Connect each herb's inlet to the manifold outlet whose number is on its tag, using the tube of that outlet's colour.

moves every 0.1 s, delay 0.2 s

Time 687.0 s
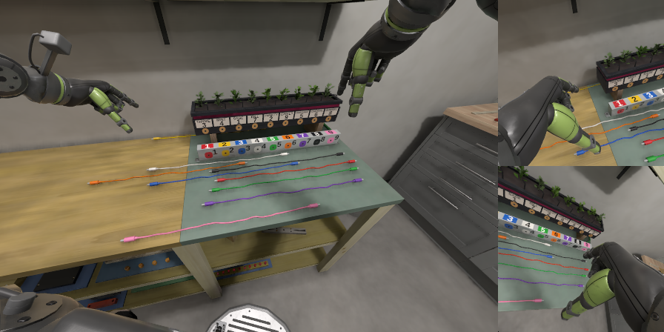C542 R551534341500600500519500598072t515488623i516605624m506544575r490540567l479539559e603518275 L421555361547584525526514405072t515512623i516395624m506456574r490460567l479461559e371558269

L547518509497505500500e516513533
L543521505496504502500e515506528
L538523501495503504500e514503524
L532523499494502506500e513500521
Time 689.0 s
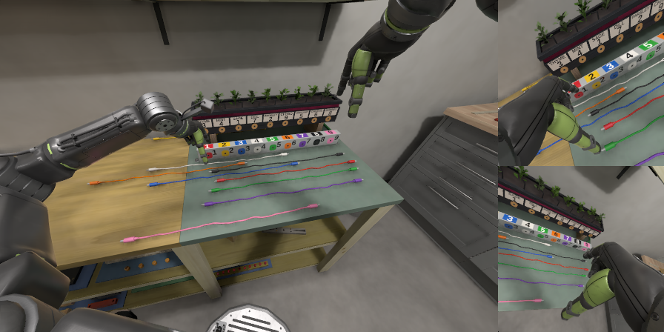C542 R550534341500600500519500598072t515488623i516605624m506544575r490540567l479539559e603518275 L462587364526597504514500401072t515512623i516395624m506456574r490460567l479461559e389559299

hold
L501497498
hold
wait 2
B502499502
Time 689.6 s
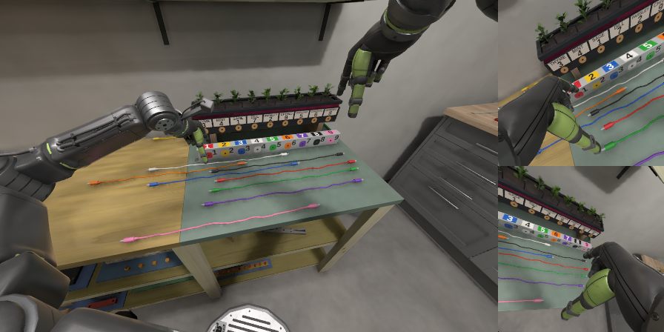C542 R550534341500600500519500598072t515488623i516605624m506544575r490540567l479539559e603518275 L462586364526597504515500401072t515512623i516395624m506456574r490460567l479461559e389559299

B509492513
B521483531
B532474548
B540469557
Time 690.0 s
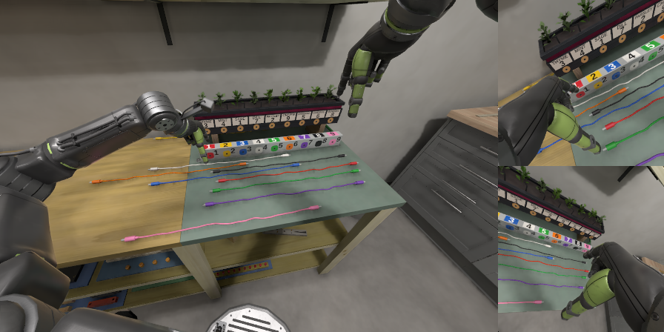C542 R551533341501600501519499598072t515488623i516605624m506544575r490540567l479539559e605518276 L463586365526596504515500401072t515512623i516395624m506456574r490460567l479461559e391559301

R505502504 B541468558
B536471552
B526479538
B514489520
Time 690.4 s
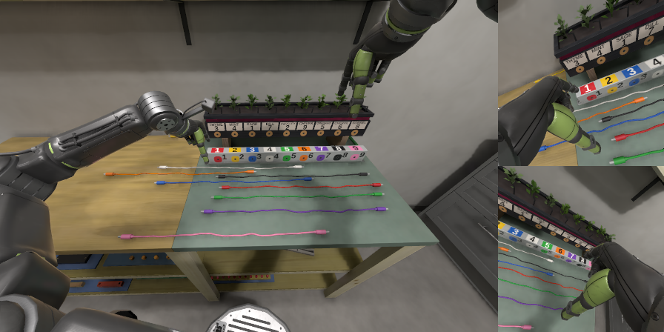C542 R550535341500600500519500598072t515488623i516605624m506544575r490540567l479539559e601518274 L462587364525597503514500401072t515512623i516395624m506456574r490460567l479461559e387559298

hold
hold
hold
hold
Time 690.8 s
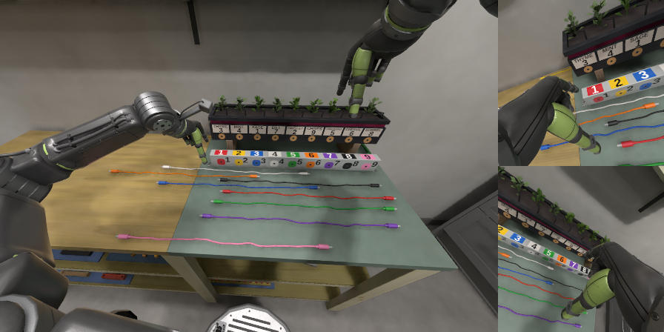C542 R550534340501600501519499598072t515488623i516605624m506544575r490540567l479539559e603518274 L462586363526596504515500401072t515512623i516395624m506456574r490460567l479461559e388559298

hold
hold
hold
hold
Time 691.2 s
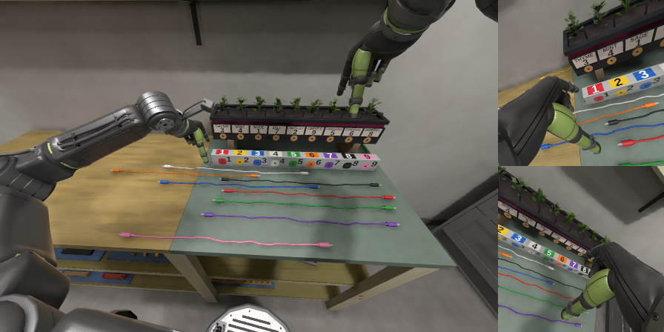C542 R551534341500600500519500598072t515488623i516605624m506544575r490540567l479539559e603518274 L462586364526597504514500401072t515512623i516395624m506456574r490460567l479461559e389559299

hold
Rt500501500i500499500 L498499498t500499500i500501500
Rt500512501i500489501 L490504498t500488501i500511501
Rt500511501i500488501 L480509497t500489501i500512501
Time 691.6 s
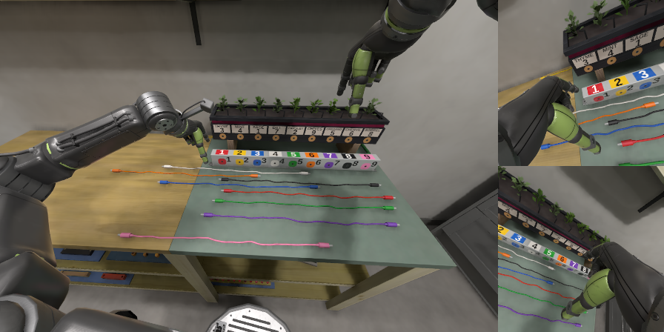C542 R551534341500600500519499598071t515488623i516605624m506544575r490540567l479539559e603518275 L462586364526597504515500401071t515512623i516395624m506456574r490460567l479461559e389559299

Rt500513499i499485495 L468513495499502498500t500487499i500515495
Rt500511494i500486488 L458516494498504496500t500489494i500514488
Rt500513486i501486483 L454518494498505495500t500487486i500514483
Rt500512485i501489488 L453519494497505494500t501488485i501511488
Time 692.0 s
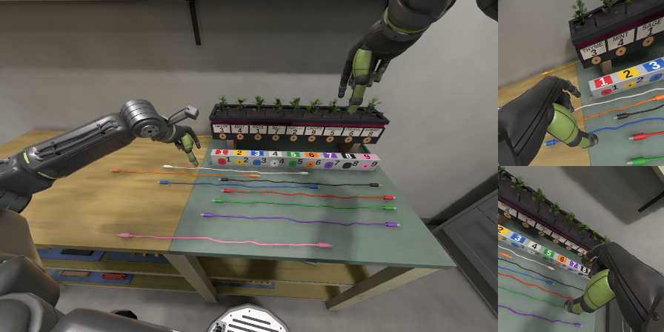C542 R550534341500600500519500598046t515504623i515585620m506544575r490540567l479539559e603518274 L449592362529596501512498401045t515496623i516415620m506456574r490460567l479461559e380560287

Rt501511488i501490494 L454520494497505494500t501489488i501510494
Rt502512494i501490499 L455520494497505495500t501488494i501510499
Rt502512498i501494500 L457522494498505495500t501488498i501506500
Rt501509498i501495498m500500498r500501498l500500499 L459524495498504495500t501491498i501505498m500500499r500500498l500500499
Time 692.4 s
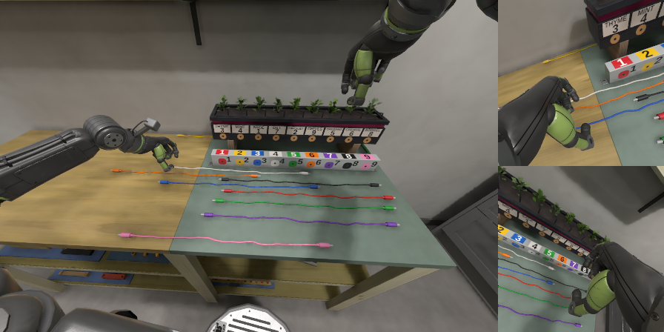C542 R551534341500600500519500598020t517521607i517570608m506544575r490540567l479539559e603518275 L426602359538592494503493400020t517479607i517430608m506456574r490460567l479461559e372558272

Rt500499500i501495500m500499500r500500499l500501500 L466528495498504496500t500501500i501504500m499500500r500500499l500499500
Rt500503500i500497499 L476531496498504496500t500497499i500503499m499500500
Rt500507497i502487495m500500498r500500498l500500499 L488528498t500493497i502513495m500500498r500500498l500500499
Rt500502500i500499500m500501500r500500501l500500501 L497522499t500499500i500502500m501500500r500500501l500500501
